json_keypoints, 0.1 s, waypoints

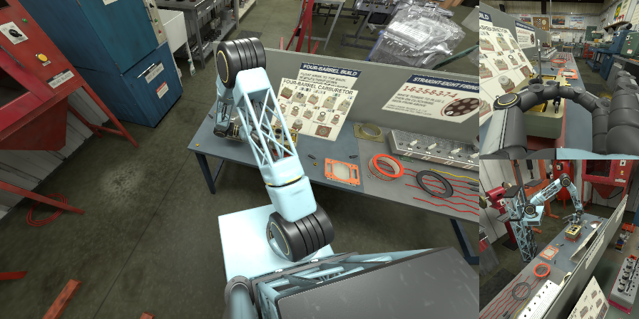R 545 -107 959, -41 -91 0, -91 41 0, 0, tips 0 -14 158, 30 108 170, 0 8 160, -30 98 176. Base. Camera 9 188 1615, 54 -12 -83, -22 -98 0
{"arm": {"points": [594.0, 2.4, 959.6, 554.4, -111.3, 959.1, 536.1, -103.2, 959.1], "thumb": [0.0, -13.5, 158.0], "index": [30.3, 108.0, 170.3], "middle": [0.0, 7.6, 160.2], "ring": [-30.3, 97.8, 175.6]}, "base": [0.0, 0.0, 0.000]}

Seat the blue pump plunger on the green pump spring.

{"arm": {"points": [594.1, 2.7, 959.8, 554.6, -111.0, 959.2, 536.3, -102.9, 959.2], "thumb": [0.0, -9.5, 155.9], "index": [30.3, 108.3, 170.5], "middle": [0.0, -0.2, 155.2], "ring": [-30.3, 97.8, 175.7]}, "base": [0.6, 0.0, 0.000]}
